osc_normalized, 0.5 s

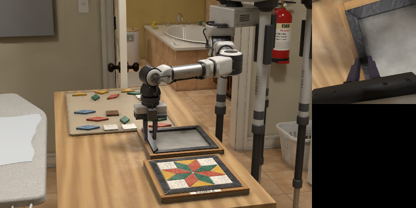R 761 368 39, 1 0 -100, -97 24 -1, 21. Base. Camera 1436 1832 655, -41 -86 -29, -90 43 0

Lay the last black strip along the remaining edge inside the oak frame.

[0.001, 0.002, -0.027, 0.005, 0.000, 0.001, 0.36, 0.000, 0.000, 0.000]
